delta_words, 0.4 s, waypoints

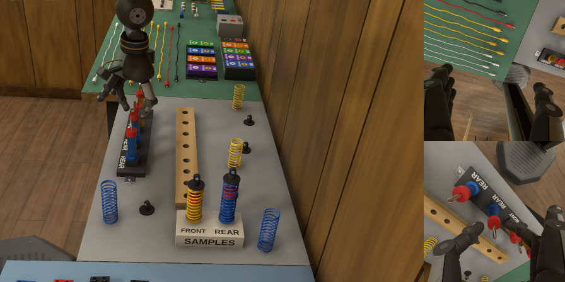R -139 513 884, -3 100 2, -81 -3 59, 33, tips 0 -26 144, 23 89 140, 0 24 146, -23 90 139. L -217 372 1265, 0 100 0, 27 0 -96, 126, tips 0 76 145, 23 -74 147, 0 -74 147, -23 -74 147. Base. Camera 1451, 5 55 83, 100 -8 0

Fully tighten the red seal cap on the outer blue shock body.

R right 1 up 51 near 11 ccw 30 open 2t500499501i500514489m500501501r500512490 L right 0 tipaway 0 B500500500
